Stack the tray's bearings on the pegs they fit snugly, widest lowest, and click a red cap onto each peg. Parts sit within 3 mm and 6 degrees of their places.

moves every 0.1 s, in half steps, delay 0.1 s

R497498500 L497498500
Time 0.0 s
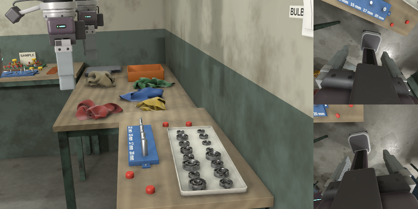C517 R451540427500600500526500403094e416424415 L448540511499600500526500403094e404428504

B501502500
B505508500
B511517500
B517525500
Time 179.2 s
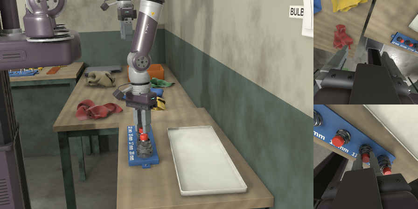C517 R484603521500600500578500437023e493477525 L466540626500600500526500404094e424430605

hold
R497496500500500500513
hold
hold
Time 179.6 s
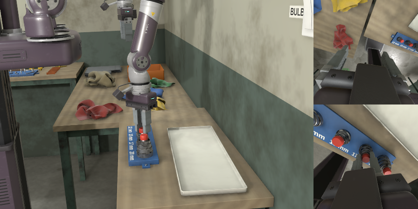C517 R484603521500600499578499437036e493477525 L466540626500600500526500404094e424430605

hold
R499482498
R499450498
R496430498
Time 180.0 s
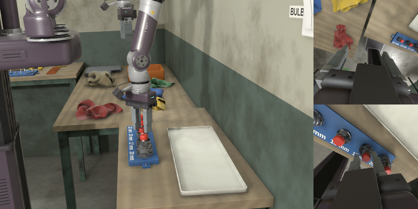C517 R484602521500600499578500437036e493475525 L466540626500600500526500404094e424430605

R490426498
R483426496
R475430492
R475450492
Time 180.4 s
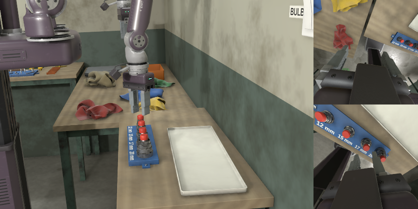C517 R482586521501600500578499437036e486459523 L466540626500600500526500404094e424430605

R486478496
hold
hold
hold
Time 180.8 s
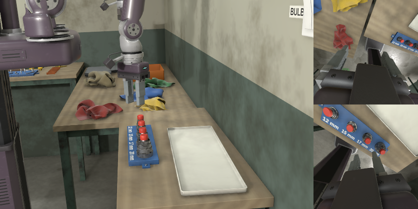C517 R479579520500600500578499437036e482452522 L466540626500600500526500404094e424430606

hold
R496498498
R497498497
hold
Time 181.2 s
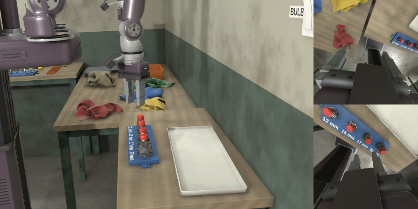C517 R479579520500600500578500437036e482452522 L466540626500600500526500404094e424430605

hold
hold
hold
hold
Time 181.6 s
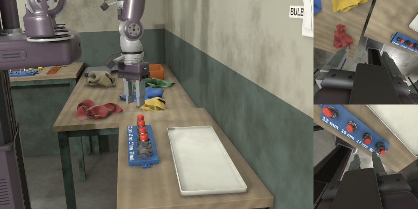C517 R479579520500600500578500437036e483452522 L466540626500600500526500404094e424430605

hold
hold
hold
hold
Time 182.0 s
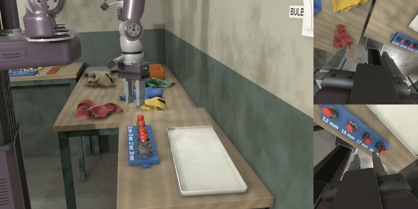C517 R479579520500600500578500437036e483452522 L466540626500600500526500404094e424430605

done
